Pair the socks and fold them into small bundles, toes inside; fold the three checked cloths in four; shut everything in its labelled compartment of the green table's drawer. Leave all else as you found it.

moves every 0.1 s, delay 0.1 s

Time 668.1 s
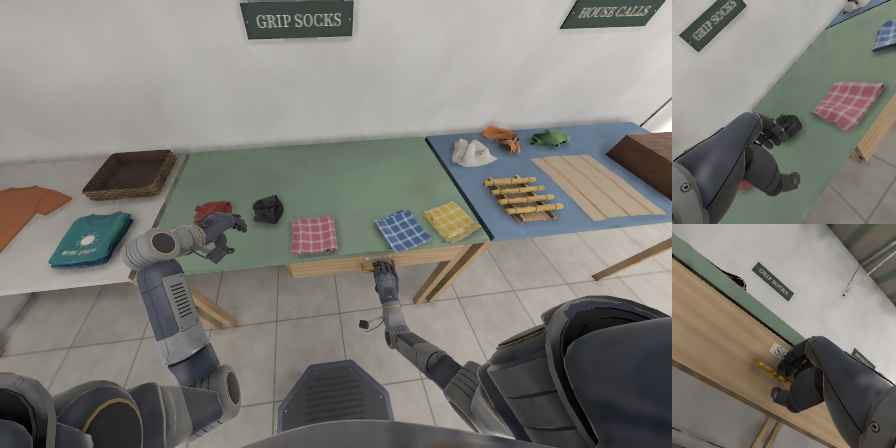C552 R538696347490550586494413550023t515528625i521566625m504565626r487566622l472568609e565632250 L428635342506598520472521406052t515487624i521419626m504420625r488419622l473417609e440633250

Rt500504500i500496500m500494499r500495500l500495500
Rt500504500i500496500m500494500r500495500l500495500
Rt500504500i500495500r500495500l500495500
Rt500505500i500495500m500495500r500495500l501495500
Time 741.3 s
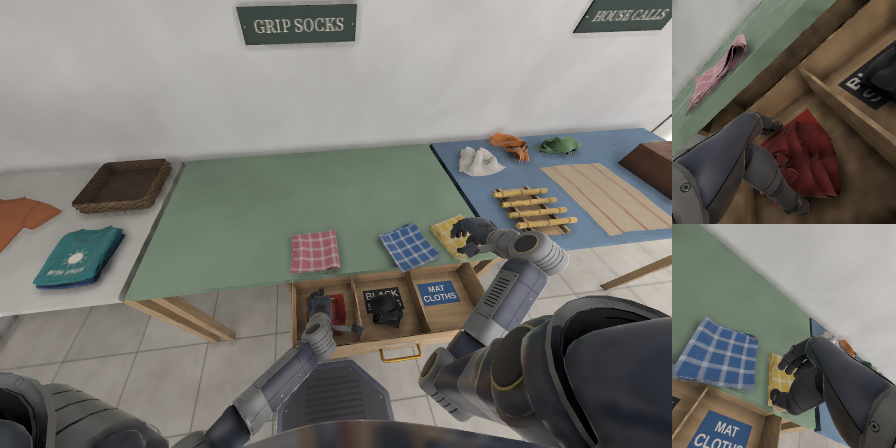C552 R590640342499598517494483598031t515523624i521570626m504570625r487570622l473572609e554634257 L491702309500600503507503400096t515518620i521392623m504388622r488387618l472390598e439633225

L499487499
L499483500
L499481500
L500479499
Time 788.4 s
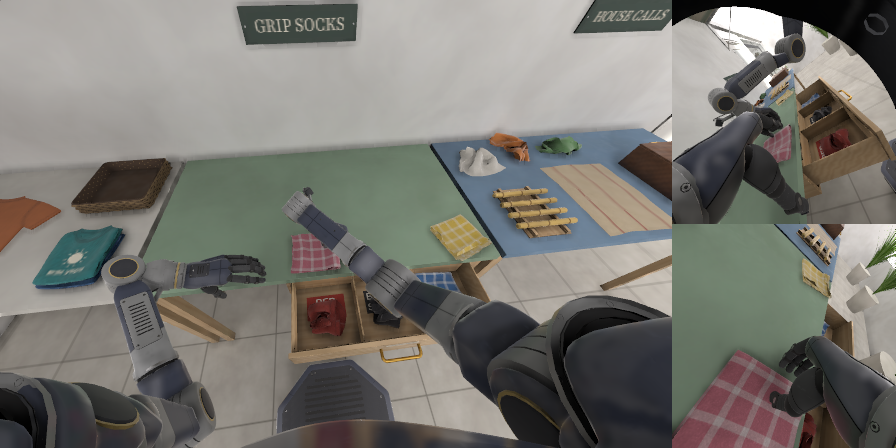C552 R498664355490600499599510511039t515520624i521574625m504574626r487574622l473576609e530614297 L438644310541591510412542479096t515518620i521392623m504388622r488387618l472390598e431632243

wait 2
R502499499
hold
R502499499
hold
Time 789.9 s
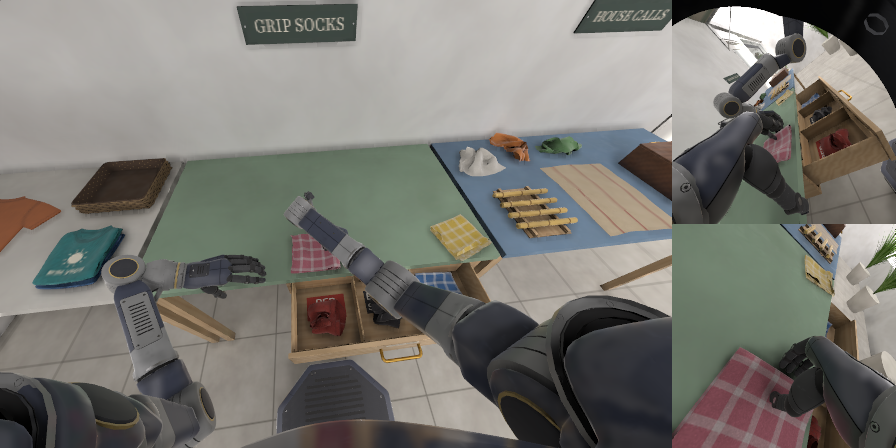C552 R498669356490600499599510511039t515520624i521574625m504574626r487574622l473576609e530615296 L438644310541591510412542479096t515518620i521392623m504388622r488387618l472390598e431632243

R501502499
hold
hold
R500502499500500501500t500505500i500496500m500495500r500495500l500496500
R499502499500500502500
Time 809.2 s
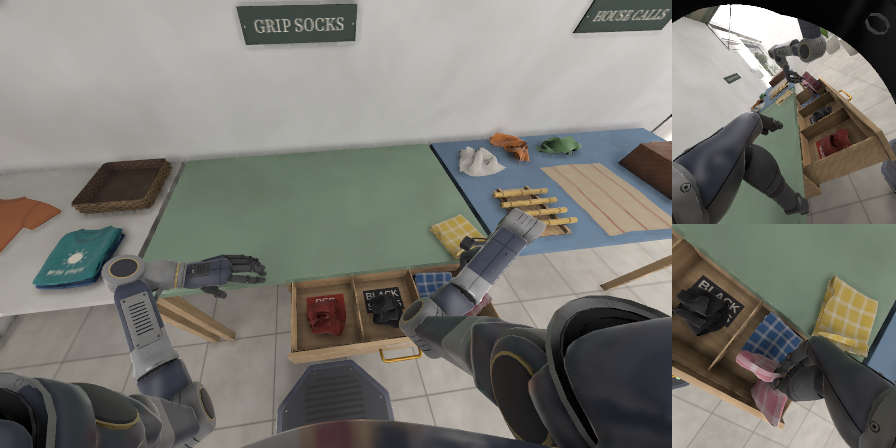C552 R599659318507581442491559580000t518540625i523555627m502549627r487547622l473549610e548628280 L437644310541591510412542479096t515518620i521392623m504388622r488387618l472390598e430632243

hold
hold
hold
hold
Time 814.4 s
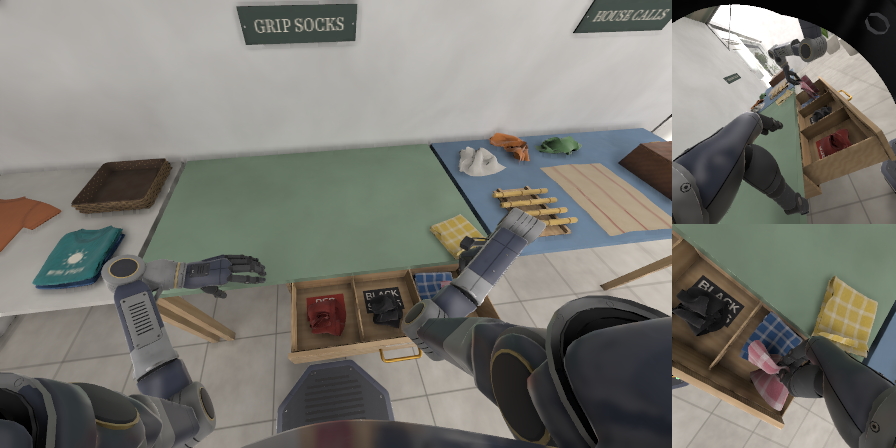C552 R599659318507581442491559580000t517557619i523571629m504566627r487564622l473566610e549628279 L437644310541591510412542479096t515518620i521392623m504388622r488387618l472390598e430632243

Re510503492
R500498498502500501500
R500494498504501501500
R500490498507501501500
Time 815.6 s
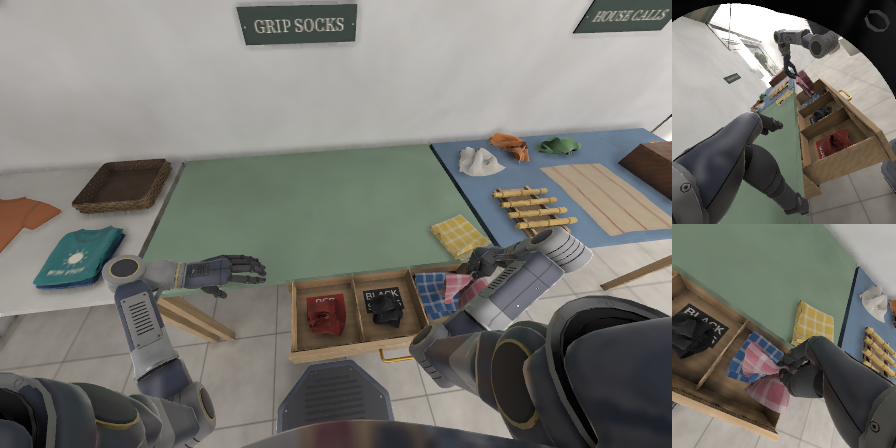C552 R599648317503596473494527596000t517557619i523571629m504567627r487564622l473566610e552632269 L437644310541591510412542479096t515518620i521392623m504388622r488387618l472390598e430632243

R501487495511504501500
R501487495511504500500
R500487494511505500500
R500487493511505500500
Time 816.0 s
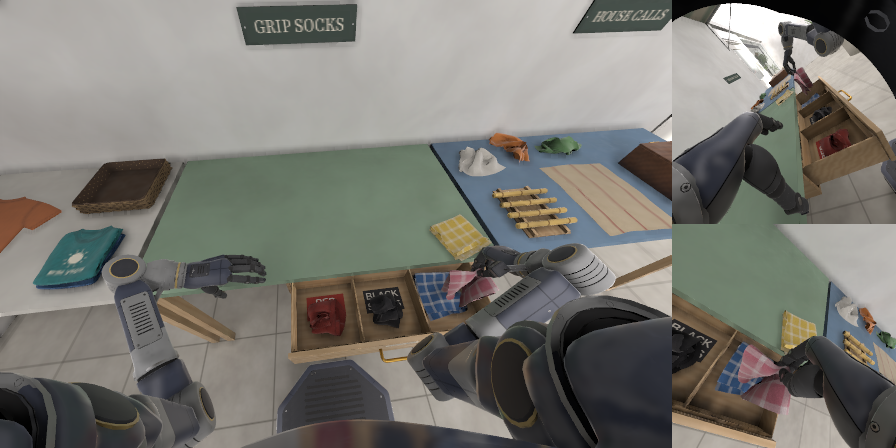C552 R599643316501600490499510600000t517557619i523571629m504567627r487564622l473566610e550633264 L437644310541591510412542479096t515518620i521392623m504388622r488387618l472390598e430632243

R501487493511505500500
R501488492511505500500
R501489491511505499500
R501490491511505499500
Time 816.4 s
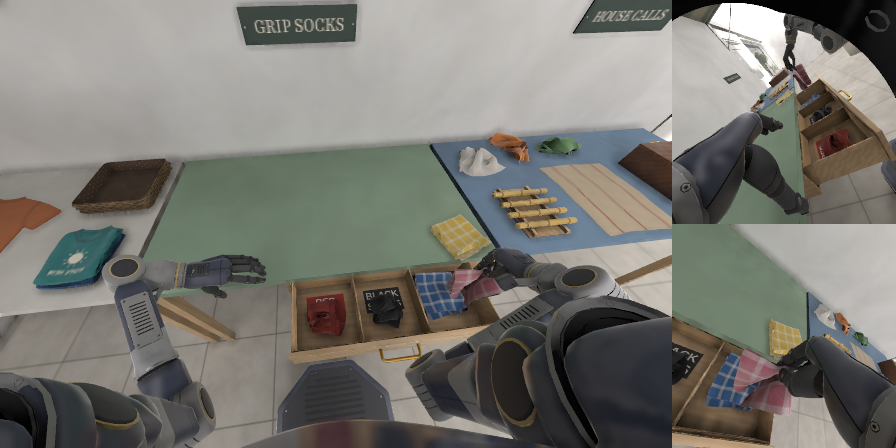C552 R600637314502600507507493600000t517557619i523571629m504567627r487564622l473566610e548634257 L437644310541591510412542479096t515518620i521392623m504388622r488387618l472390598e430632243

R501492490511505500500
R500494489510504500500
R501496489509504499500
R501497486508503499500
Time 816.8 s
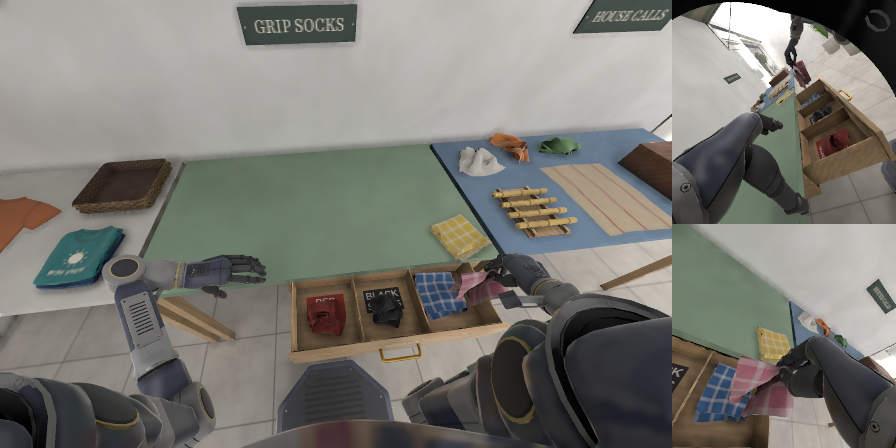C552 R600634311504597522514478596000t517557618i523571629m504567627r487564622l473566610e544634245 L437644310541591510412542479096t515518620i521392623m504388622r488387618l472390598e430632243

R501498482507502499500
R502498479506502499500
R503498477506502499500
R503499475506501499500
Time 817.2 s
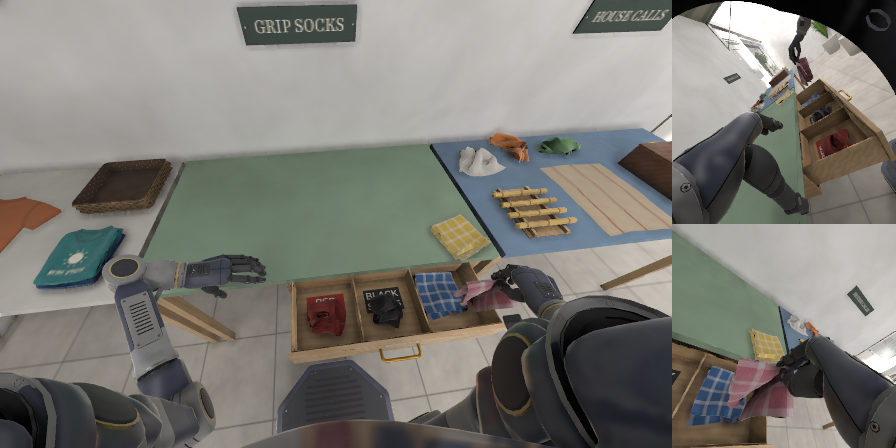C552 R601633303506595532517467593000t516557618i523571629m504567627r487564622l473566610e538631233 L437644310541591510412542479096t515518620i521392623m504388622r488387618l472390598e430632243

R503500474506501499500t503517489
R503500475506501500500
R503500476504500500500
R503501477
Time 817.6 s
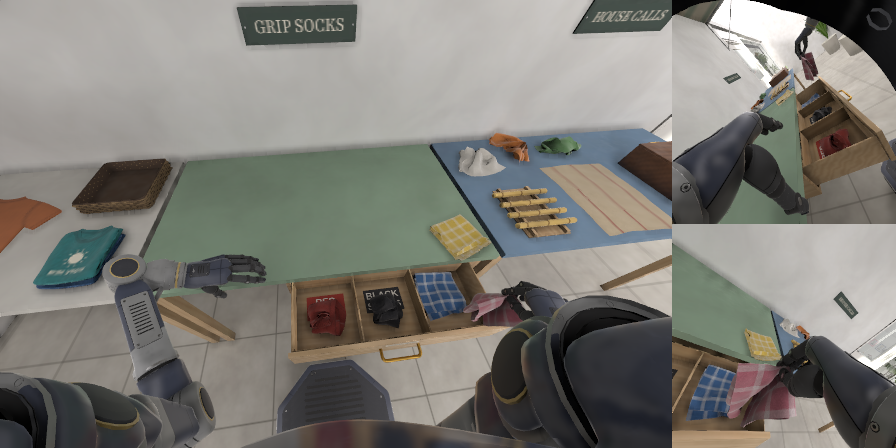C552 R602633293508591540518459590000t516557618i523571629m504567627r487564622l473566610e531628226 L437644310541591510412542479096t515518620i521392623m504388622r488387618l472390598e430632243

R503502479499498500500
R503503479498497501500
R503504480498496501500e506503500
R503504480498497500500e506501497
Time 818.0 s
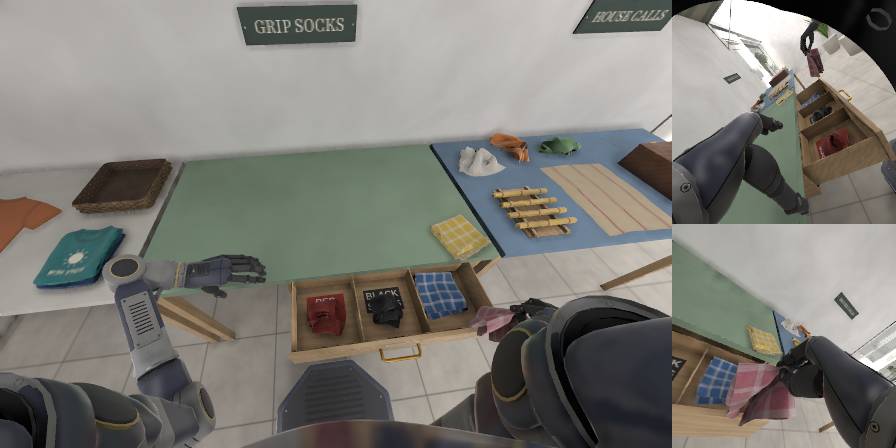C552 R603633284507592539515460590000t516557618i523571629m504567627r487564622l473566610e531628227 L437644310541591510412542479096t515518620i521392623m504388622r488387618l472390598e430632243

R503505480498497500500e505501499
R502504483
R502503487499498501500
R501502492
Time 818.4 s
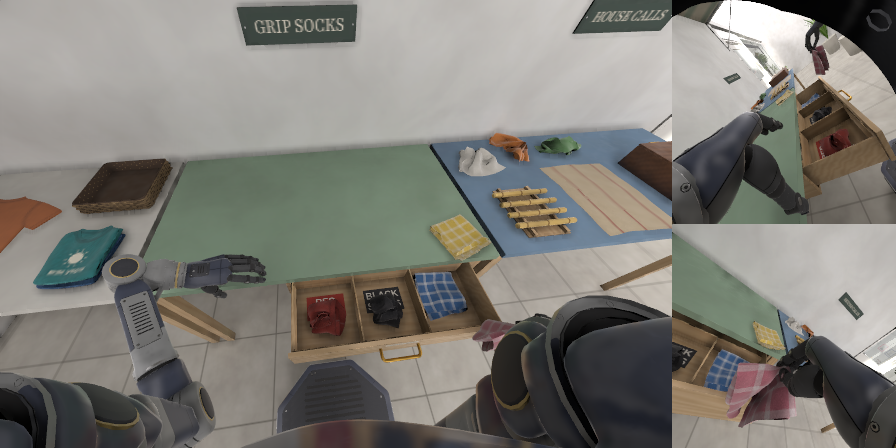C552 R604635276505592538512462592000t517557618i523571629m504567627r487564622l473566610e533628226 L437644310541591510412542479096t515518620i521392623m504388622r488387618l472390598e430632243

R501501497
hold
R500500499
hold
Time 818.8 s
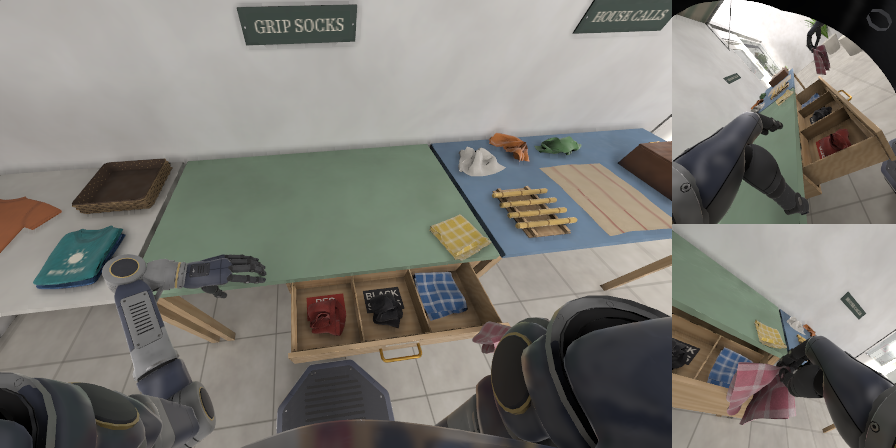C552 R604636275504593537511463592000t517557618i523571629m504567627r487564622l473566610e534629227 L437644310541591510412542479096t515518620i521392623m504388622r488387618l472390598e430632243

hold
hold
hold
hold
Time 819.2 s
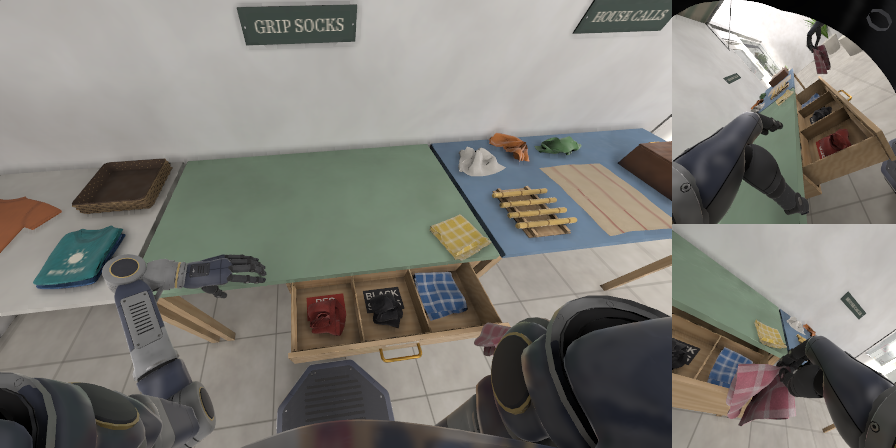C552 R604636275504593537511463592000t517557618i523571629m504567627r487564622l473566610e534628227 L437644310541591510412542479096t515518620i521392623m504388622r488387618l472390598e430632243

hold
hold
hold
hold
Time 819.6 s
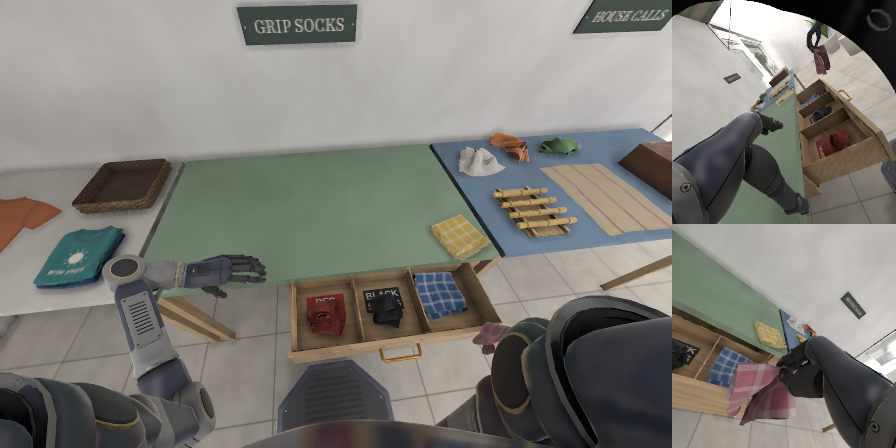C552 R604636275504593537511463592000t517557618i523571629m504567627r487564622l473566610e534628226 L437644310541591510412542479096t515518620i521392623m504388622r488387618l472390598e430632243

hold
hold
hold
hold
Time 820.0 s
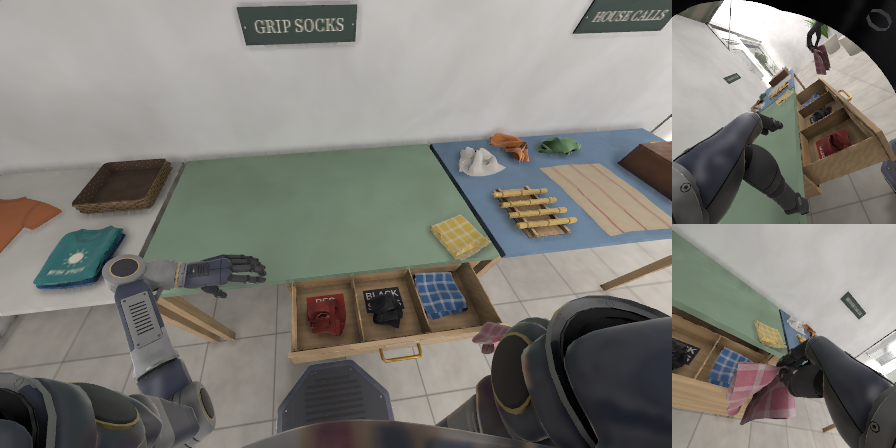C552 R604636275504593537511463592000t517557618i523571629m504567627r487564622l473566610e534628226 L437644310541591510412542479096t515518620i521392623m504388622r488387618l472390598e430632243

R501501497498499500500
R501503495496498500500
R501504493494496500500
R502505491492495500500
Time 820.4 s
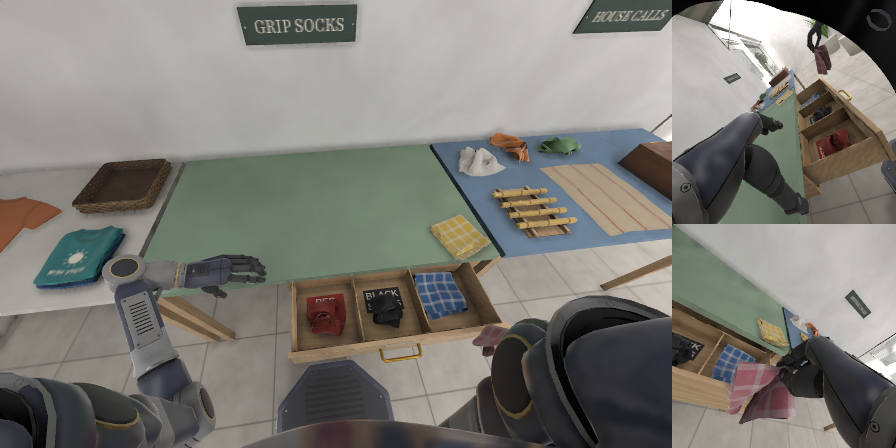C552 R604637273503594533509467594000t517557618i523571629m504567627r487564622l473566610e535629226 L437644310541591510412542479096t515518620i521392623m504388622r488387618l472390598e430632243

R502507491491495500500e512495481
R502508492491495501500e511490472
R501508493491495501500e511491477
R501508496492495500500e511494486
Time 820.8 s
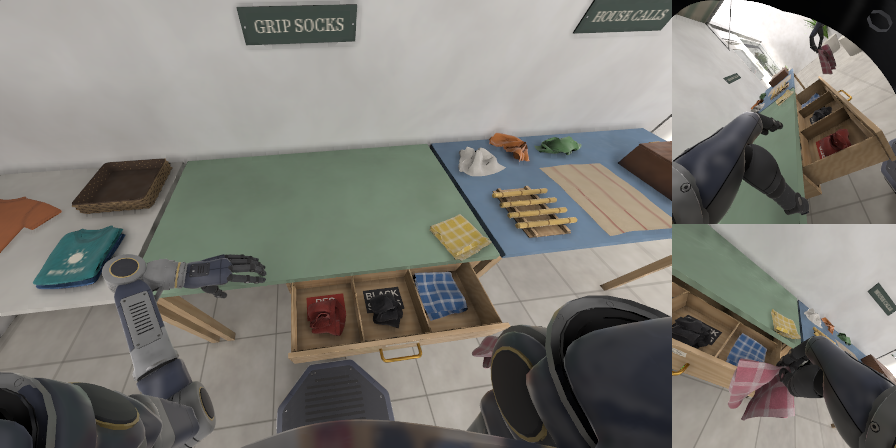C552 R605640270500598520501480598000t517557618i523571629m504567627r487564622l473566610e540627219 L437644310541591510412542479096t515518620i521392623m504388622r488387618l472390598e430633243

R500508499493493499500
R500509500494492499500
R500510500495491499500
R500510500495491499500
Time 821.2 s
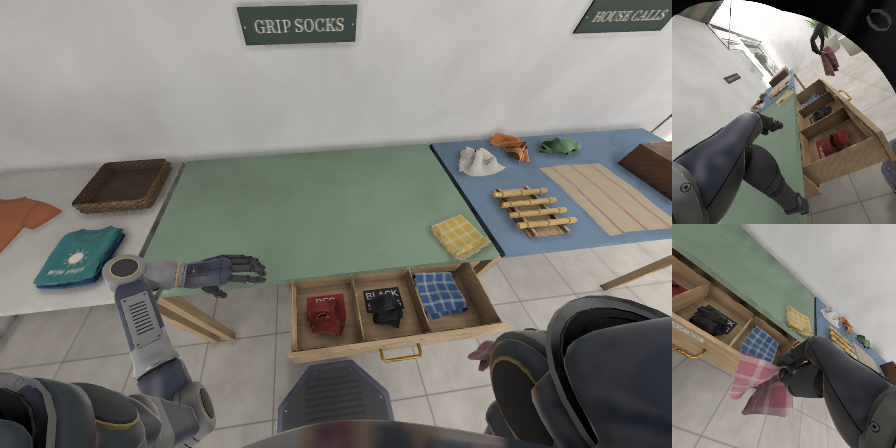C552 R605644269500600510490490599000t517557618i523571629m504567627r487564622l473566610e545624213 L437644310541591510412542479096t515518620i521392623m504388622r488387618l472390598e430632243

R500510501495491498500
R500510501496491498500
R499510502496491499500
R499511502495491499500
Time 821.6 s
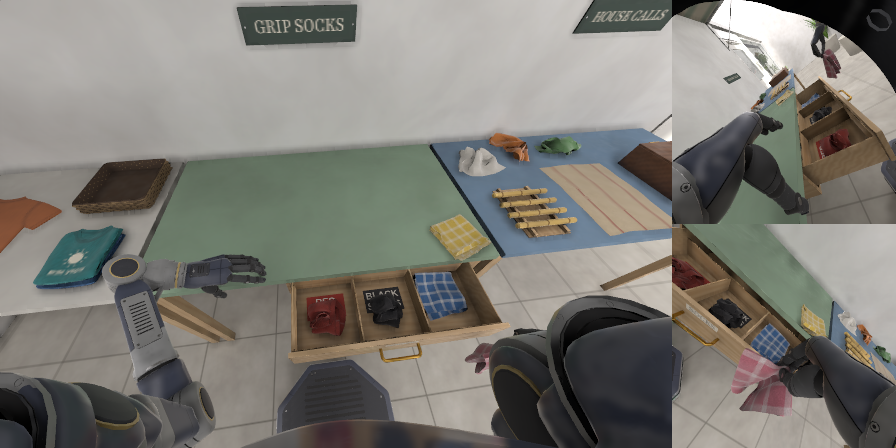C552 R605649269501600503477498597000t517557618i523571629m504566627r487564622l473566610e550623211 L437644310541591510412542479096t515518620i521392623m504388622r488387618l472390598e430632243

R500512501495490499500
R500512501495491499500
R499512502495492498500
R499511503494492497500
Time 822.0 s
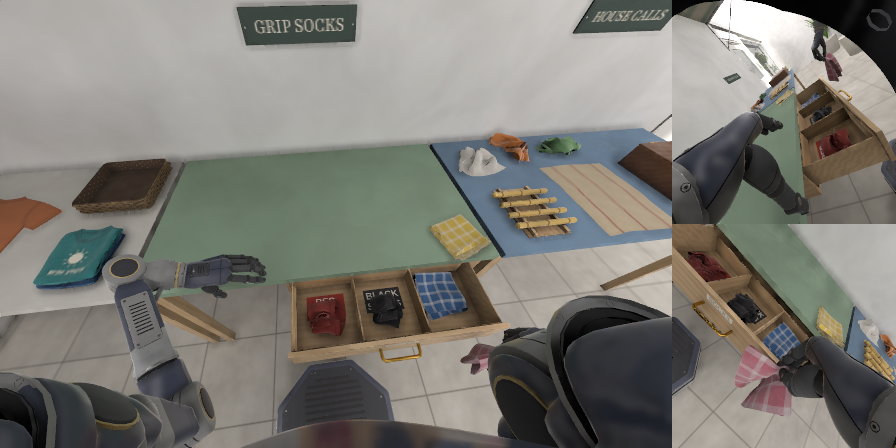C552 R605654270502600495463506593000t517557618i523571629m504566627r487564622l473566610e556621209 L437644310541591510412542479096t515518620i521392623m504388622r488387618l472390598e430632243

R499511504494492497500
R499512505494493496500
R499513506493493496500
R498513507493493496500
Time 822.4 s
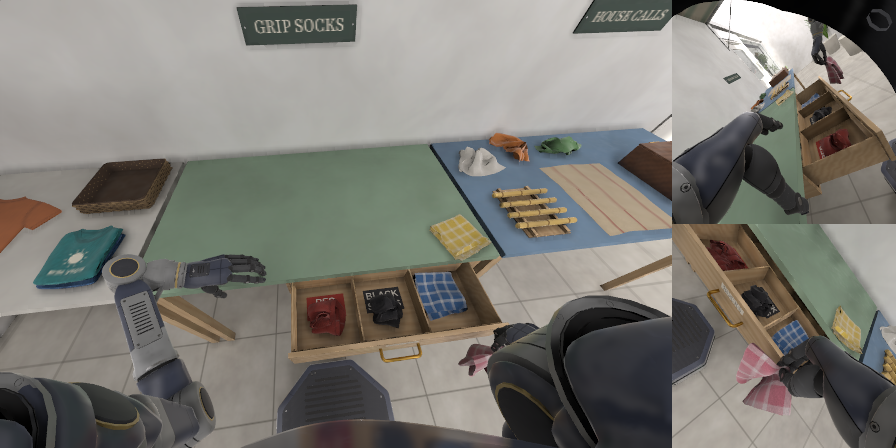C552 R605660272509599486453517587000t517557618i523571629m504566627r487564622l473566610e560621209 L437644310541591510412542479096t515518620i521392623m504388622r488387618l472390598e430632243

R498513507493494496500
R498512507494494496500
R498510506495495497500
R499507504497496498500
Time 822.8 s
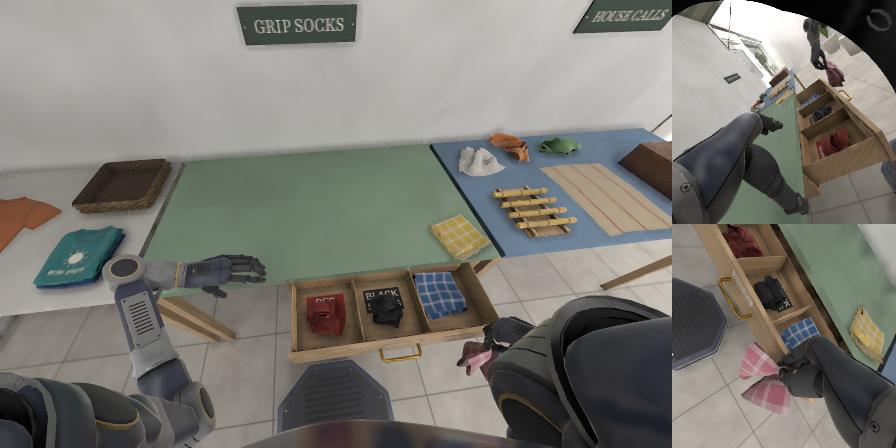C552 R604665275516596477447528580000t517557618i523571629m504566627r487564622l473566610e565621210 L437644310541591510412542479096t515518620i521392623m504388622r488387618l472390598e430632243

R500504502
hold
R499499499500500500500
R499499499
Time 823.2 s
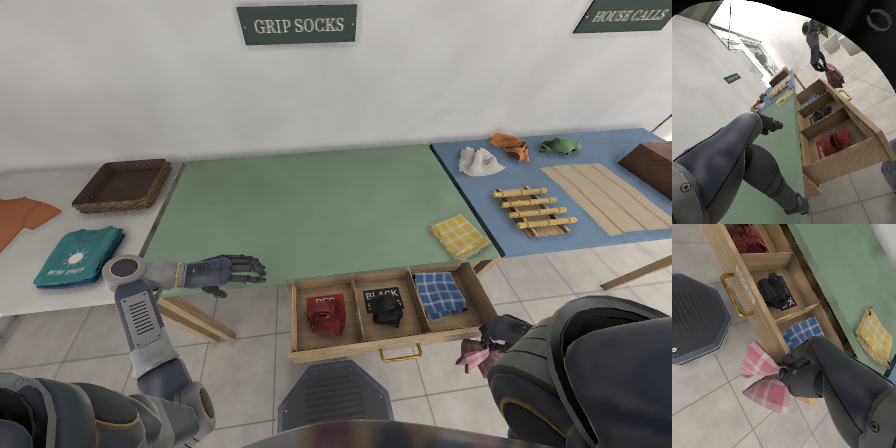C552 R604667276518595475445531578000t517557618i523571629m504566626r487564622l473566610e566621211 L437644310541591510412542479096t515518620i521392623m504388622r488387618l472390598e430632243

hold
hold
hold
hold
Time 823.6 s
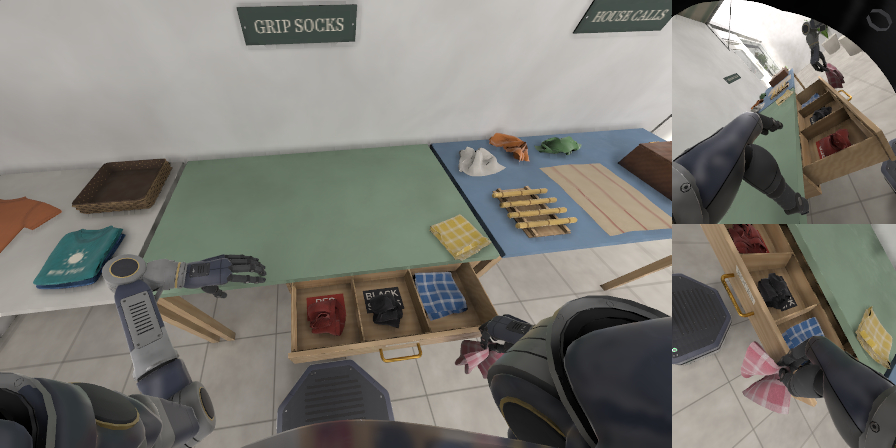C552 R604667276518595475445531578000t517557618i523571629m504566626r487564622l473566610e566621211 L437644310541591510412542479096t515518620i521392623m504388622r488387618l472390598e430632243

hold
hold
hold
hold
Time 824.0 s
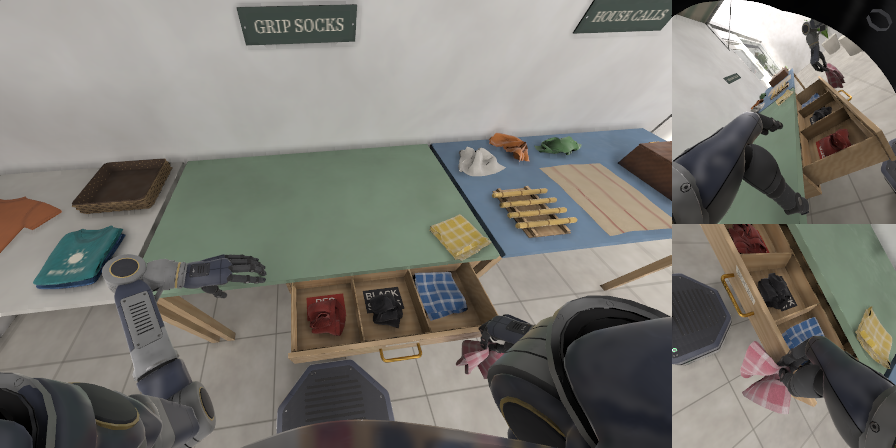C552 R604667276518595475445531578000t517557618i523571629m504566626r487564622l473566610e566621211 L437644310541591510412542479096t515518620i521392623m504388622r488387618l472390598e430632243

hold
hold
hold
R500500501499500499500
R499501504498500499500
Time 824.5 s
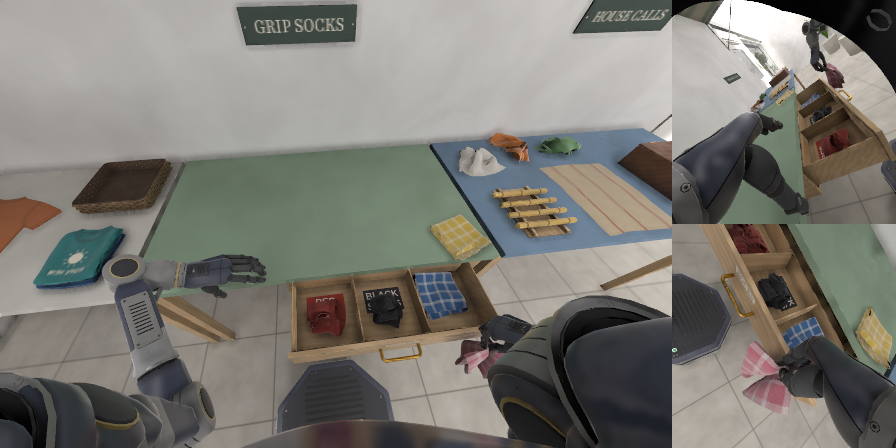C552 R604667276518595475445531578000t517557618i523571629m504566626r487564622l473566610e566621211 L437644310541591510412542479096t515518620i521392623m504388622r488387618l472390598e430632243

R499502507498500498500
R499503509497501498500
R498503509497501498500
R498503509497500497500
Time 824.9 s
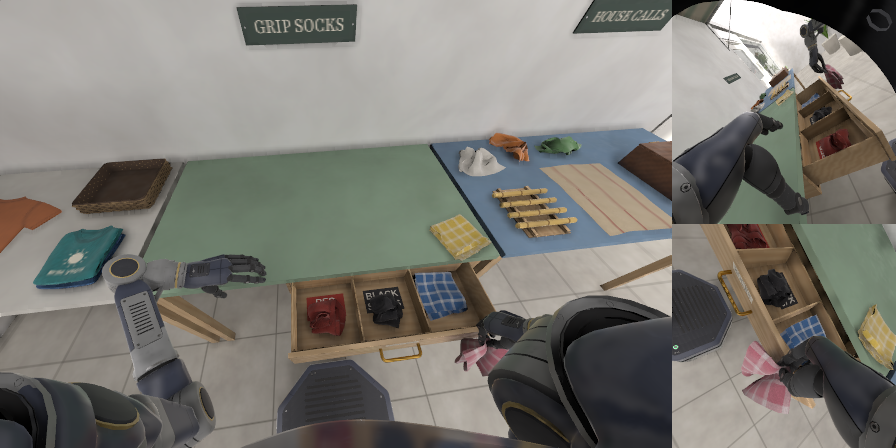C552 R604668279520594471446535577000t517557618i523571629m504566626r487564622l473566610e568621213 L437644310541591510412542479096t515518620i521392623m504388622r488387618l472390598e430632243

R498502510497500497500
R498502510497500498500
R498503510497500498500
R498503509497501497500
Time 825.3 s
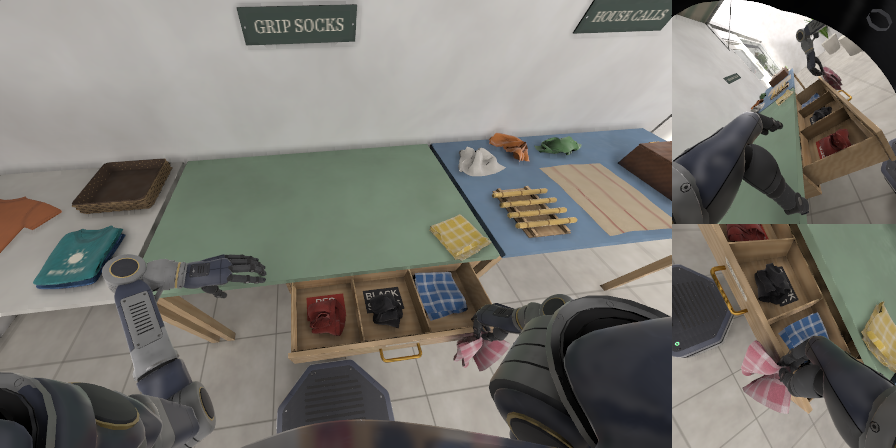C552 R603669283523591467448541575000t517557618i523571629m504566626r487564622l473566610e571623217 L437644310541591510412542479096t515518620i521392623m504388622r488387618l472390598e430632243

R499503509497501497500
R499502509497501498500
R499502510498502498500
R498502510498502498500
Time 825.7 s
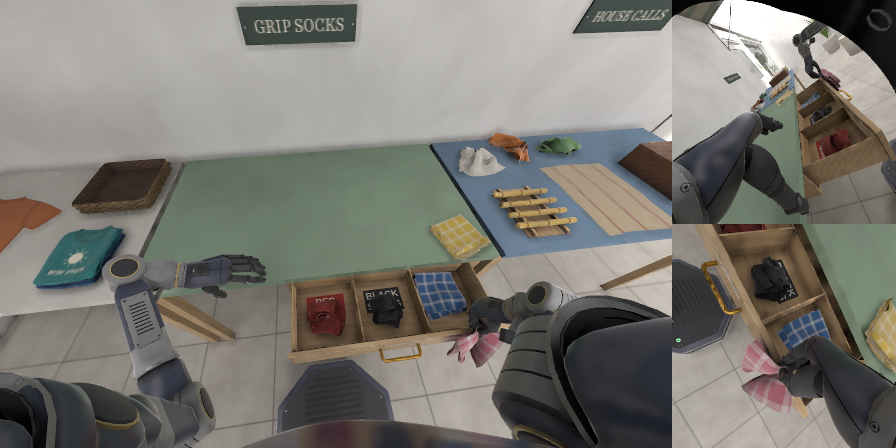C552 R603670287526589462450546573000t517557618i523571629m504566626r487564622l473566610e574624221 L437644310541591510412542479096t515518620i521392623m504388622r488387618l472390598e430632243

R498502509498502498500
R499502509498502499500
R499502510498502499500
R499503510498503498500
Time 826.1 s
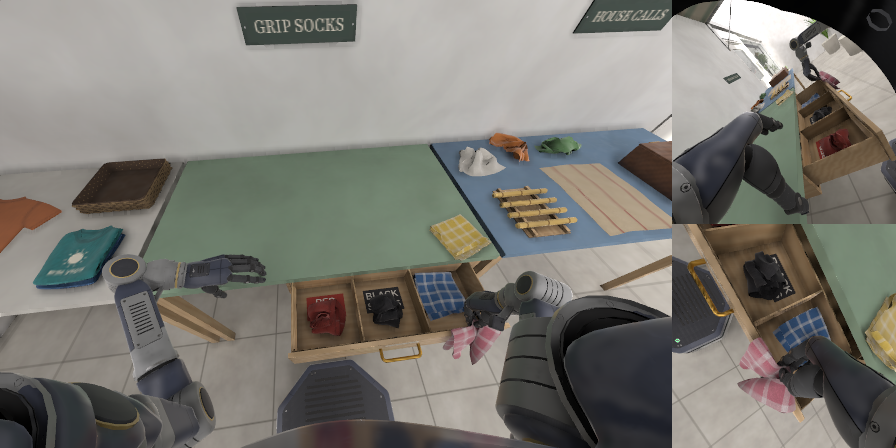C552 R602672292527587458454550573000t517557618i523571629m504566626r487564622l473566610e576625226 L437644310541591510412542479096t515518620i521392623m504388622r488387618l472390598e430632243

R499503510498503498500
R498502509499503499500
R498502509500503500500
R499503509501503500500
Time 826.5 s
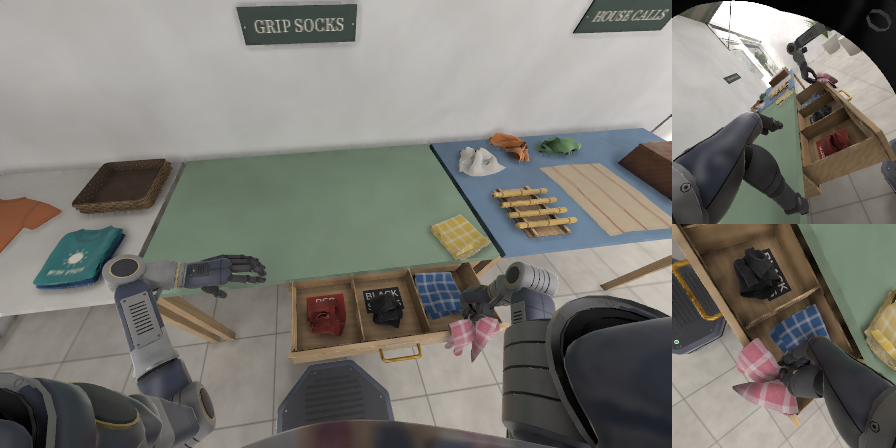C552 R601673296526585454458553574000t517557618i523571629m504566626r487564622l473566610e579625230 L437644310541591510412542479096t515518620i521392623m504388622r488387618l472390598e430632243

R499503509501504500500
R499503509500504500500
R499503509500504500500
R499503508500504500500e500502508
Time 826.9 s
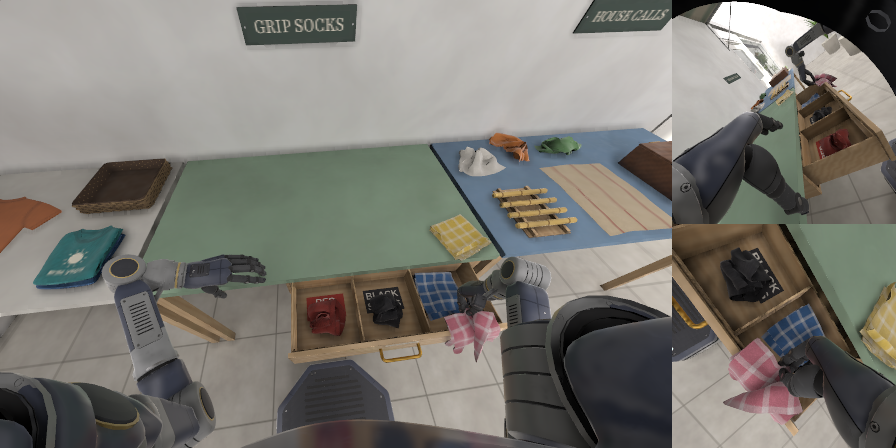C552 R601674300523585452462553576000t517557618i523571629m504566626r487564622l473566610e580626234 L437644310541591510412542479096t515518620i521392623m504388622r488387618l472390598e430632243

R499502506
R499502504501502500500
R500501502
hold
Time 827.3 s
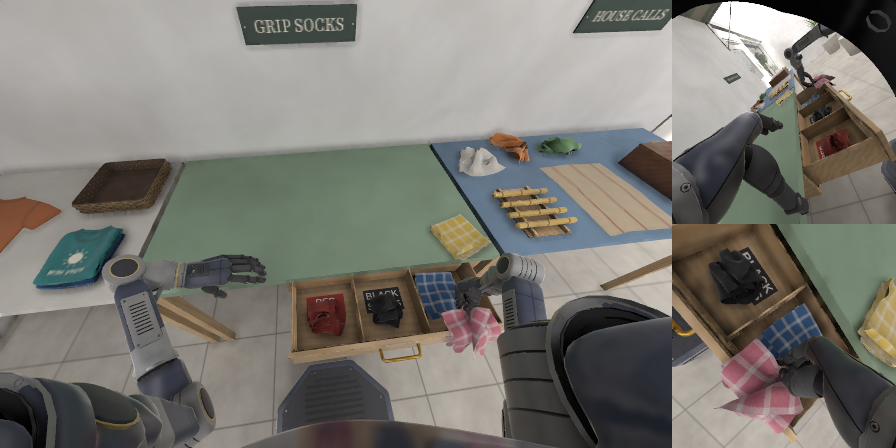C552 R601676303521585451466553578000t517557618i523571629m504566626r487564622l473566610e580626236 L437644310541591510412542479096t515518620i521392623m504388622r488387618l472390598e430632243

hold
hold
hold
hold
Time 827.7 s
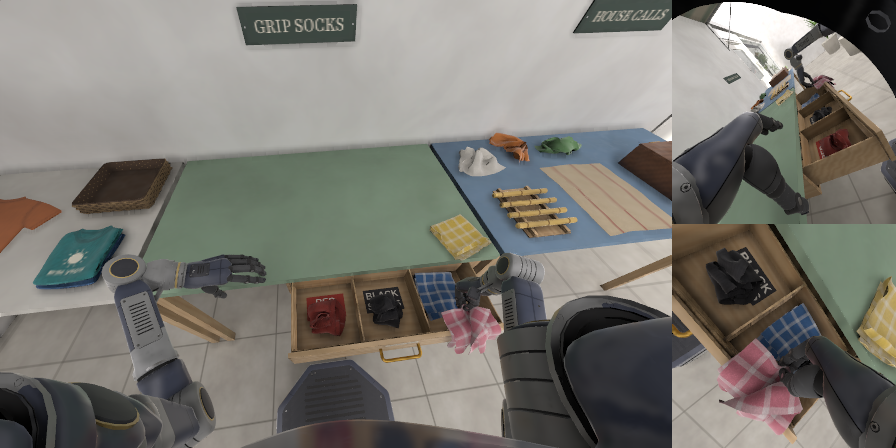C552 R601676304521585452466553578000t517557618i523571629m504566626r487564622l473566610e580626236 L437644310541591510412542479096t515518620i521392623m504388622r488387618l472390598e430632243

hold
hold
hold
hold
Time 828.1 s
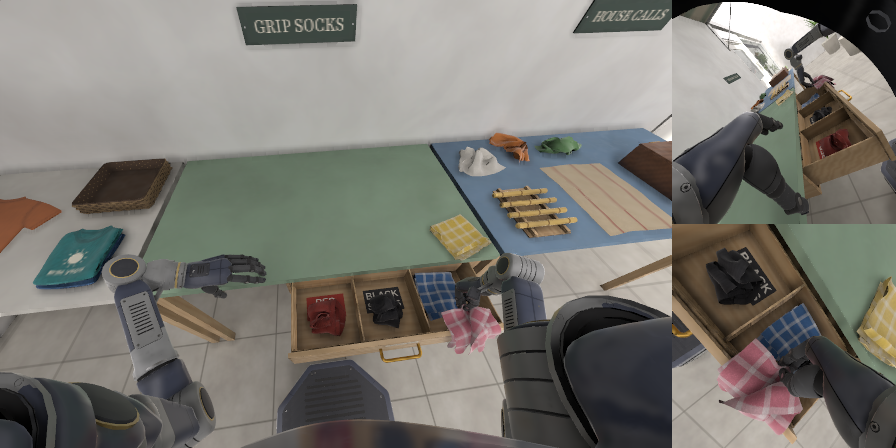C552 R601676304521585452466553578000t517557618i523571629m504566626r487564622l473566610e580626236 L437644310541591510412542479096t515518620i521392623m504388622r488387618l472390598e430632243

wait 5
R500500501500501500500
R500500504500503500500
R500501506501505500500
R499502507502506501500
R499503508503506501500
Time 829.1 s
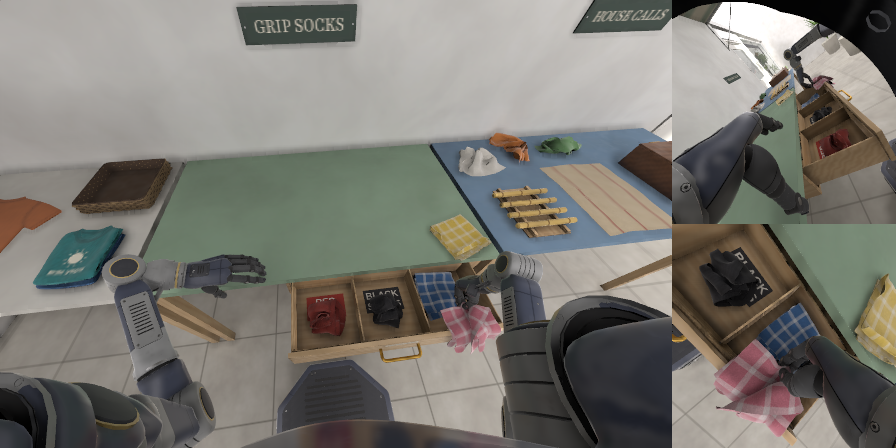C552 R601676305519585451469552580000t517557618i523571629m504566626r487564622l473566610e581626238 L437644310541591510412542479096t515518620i521392623m504388622r488387618l472390598e430632243

R499503508503506501500
R499503508503506501500
R499503508504506501500
R499503508505506501500
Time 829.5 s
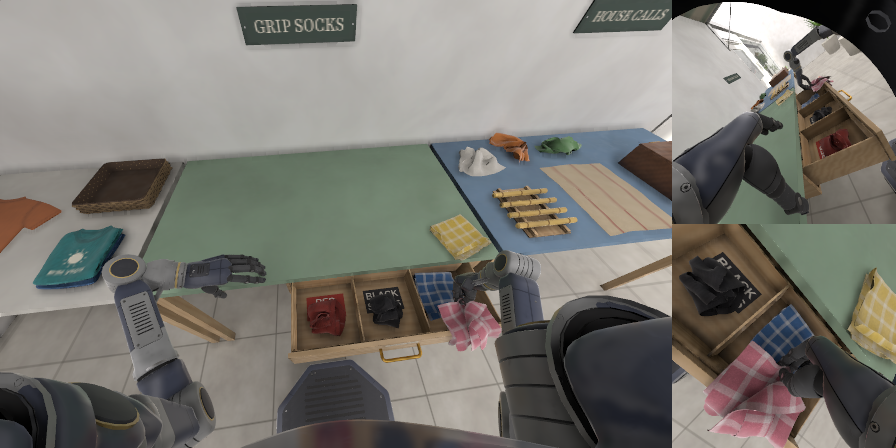C552 R600678309513587453476549584000t517557618i523571629m504566626r487564622l473566610e580627239 L437644310541591510412542479096t515518620i521392623m504388622r488387618l472390598e430632243

R499504507504505500500
R500503505503504500500
R500502504503503500500
hold
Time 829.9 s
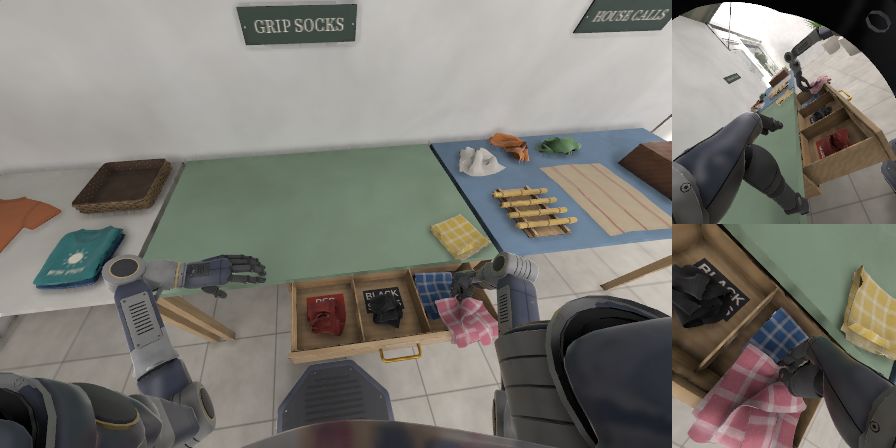C552 R600680313509590457483544588000t517557618i523571629m504566626r487564622l473566610e578628240 L437644310541591510412542479096t515518620i521392623m504388622r488387618l472390598e430632243

hold
hold
hold
hold
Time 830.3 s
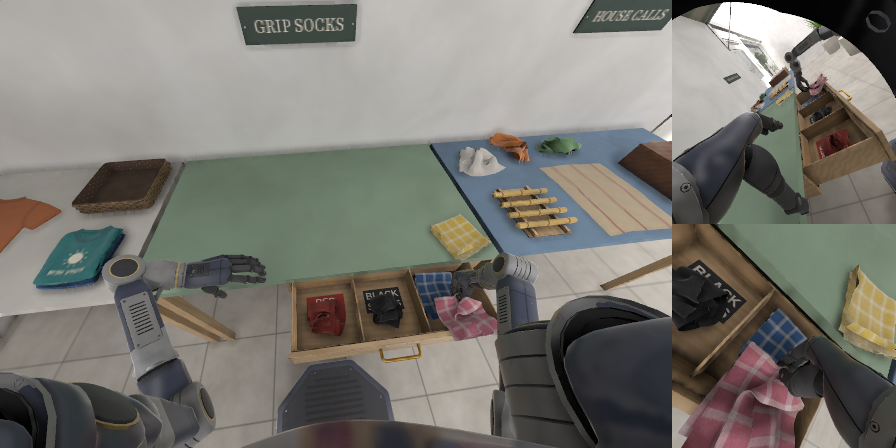C552 R600680313508591459484542589000t517557618i523571629m504566626r487564622l473566610e578628240 L437644310541591510412542479096t515518620i521392623m504388622r488387618l472390598e430632243

hold
R499501501501501501500
R499502504502501501500
R499504506504502501500
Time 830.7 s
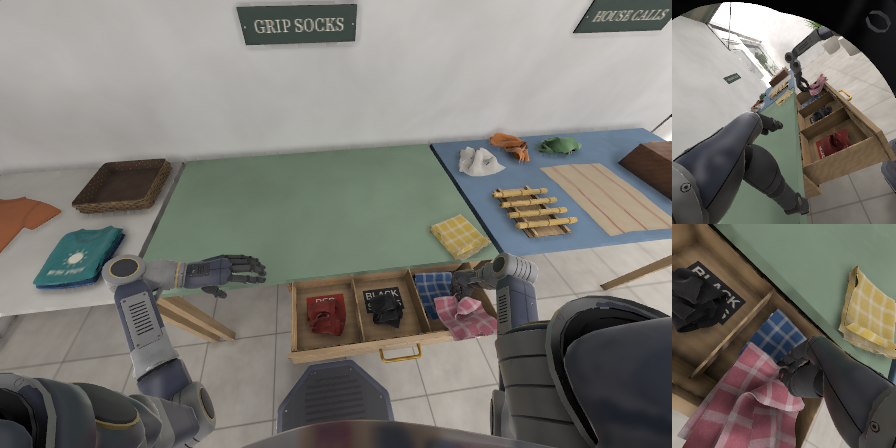C552 R599680314507591459484541590000t517557618i523571629m504566626r487564622l473566610e578628240 L437644310541591510412542479096t515518620i521392623m504388622r488387618l472390598e430632243

R499505507505503501500
R499506507506503500500
R500507507506502500500
R499507507506502501500
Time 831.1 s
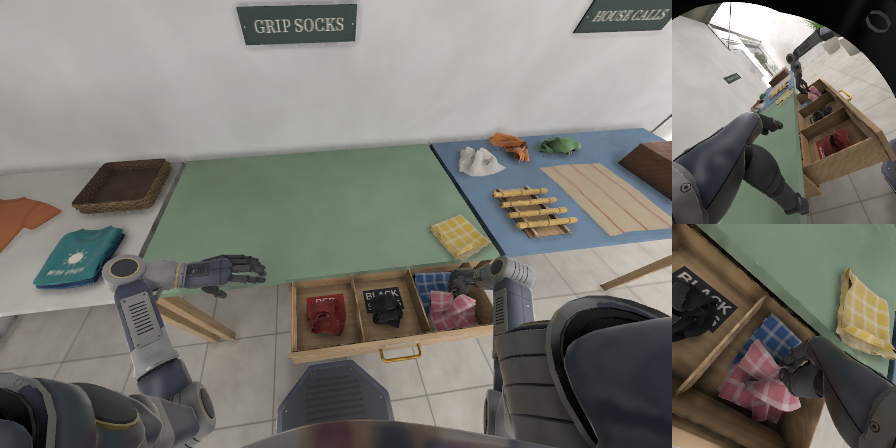C552 R599683318505594466487534593000t517558618i523571629m504566626r487564622l473566610e575629240 L437644310541591510412542479096t515518620i521392623m504388622r488387618l472390598e430632243

R499507507506502501500
R499507507506501501500e489504501
R499507507507501501500
R499507507507500500500
